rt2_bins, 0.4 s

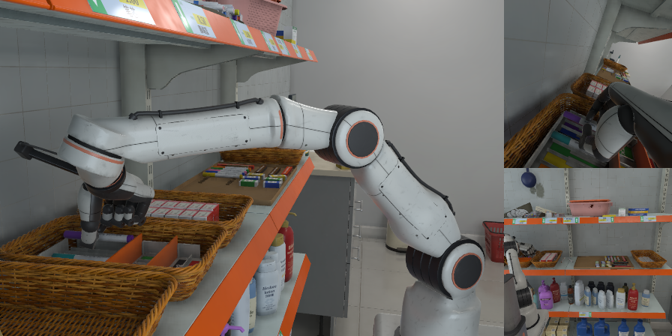R 706 206 44, 31 -18 -93, 6 -98 21, 0, tips 25 52 155, 26 80 157, 9 62 95, -14 59 85, -31 57 77. Base. Camera 227 1009 357, 22 -96 -19, -97 -23 1

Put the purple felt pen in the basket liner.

0 129 127 119 128 126 130 255 128 128 128 128 128 128 128 128 128 128 128 128 128 128 128 128 128 128
